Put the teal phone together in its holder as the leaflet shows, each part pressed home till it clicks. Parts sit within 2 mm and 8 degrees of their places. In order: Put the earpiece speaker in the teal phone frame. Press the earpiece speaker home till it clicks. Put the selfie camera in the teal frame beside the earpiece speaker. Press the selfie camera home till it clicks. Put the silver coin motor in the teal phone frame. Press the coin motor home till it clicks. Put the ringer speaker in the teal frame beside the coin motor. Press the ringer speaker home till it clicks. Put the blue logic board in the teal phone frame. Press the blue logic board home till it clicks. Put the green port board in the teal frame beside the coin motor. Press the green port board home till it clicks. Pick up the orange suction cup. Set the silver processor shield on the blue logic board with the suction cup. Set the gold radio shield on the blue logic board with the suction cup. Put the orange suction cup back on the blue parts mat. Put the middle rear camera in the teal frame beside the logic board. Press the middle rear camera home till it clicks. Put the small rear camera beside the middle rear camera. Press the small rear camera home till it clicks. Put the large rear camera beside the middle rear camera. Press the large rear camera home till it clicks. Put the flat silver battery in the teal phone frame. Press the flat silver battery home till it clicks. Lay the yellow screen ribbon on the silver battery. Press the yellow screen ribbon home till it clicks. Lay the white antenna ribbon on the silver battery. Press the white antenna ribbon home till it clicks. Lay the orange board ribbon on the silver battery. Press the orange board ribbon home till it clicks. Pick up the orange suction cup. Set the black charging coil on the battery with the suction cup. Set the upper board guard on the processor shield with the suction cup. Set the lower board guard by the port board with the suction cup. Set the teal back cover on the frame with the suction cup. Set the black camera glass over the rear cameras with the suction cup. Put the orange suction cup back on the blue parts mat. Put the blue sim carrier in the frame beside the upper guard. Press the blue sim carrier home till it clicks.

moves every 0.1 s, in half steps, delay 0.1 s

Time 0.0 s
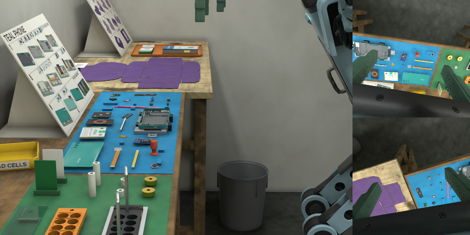C517 R532552692500600500488500401110e560512762 L513544576501600500488500401110e583502547

hold
B500501500
B501503500
B502506501
B503509501
B504513501
B504516502
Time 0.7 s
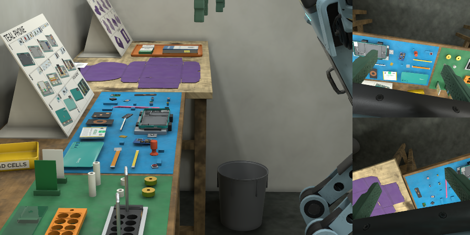C517 R531552690500600500488500401110e559512759 L512544575501600500488500401110e582502545

B505518502
B506521502
B507524503
B508526503
B508528503
